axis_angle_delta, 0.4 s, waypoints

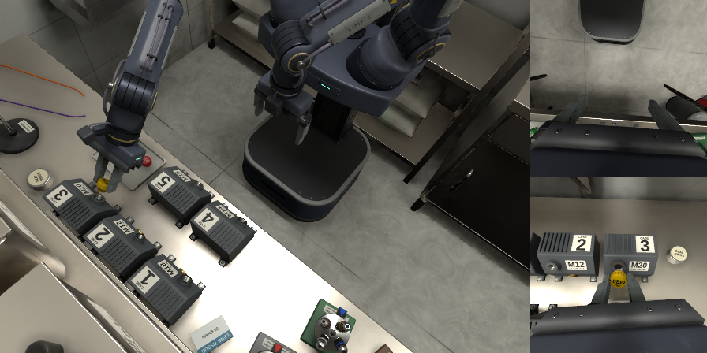R 783 -124 94, 58 -1 -81, 8 -99 7, 29. L 437 85 164, 0 0 -100, 0 100 0, 110. Camera 893 351 840, -42 -26 -87, -64 77 8

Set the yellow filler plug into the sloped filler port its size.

right position: 1.5 0.0 -1.4; rotation: 0.10 -0.99 -0.11 0.2; gripper: 0.1
left position: 0.0 0.0 0.0
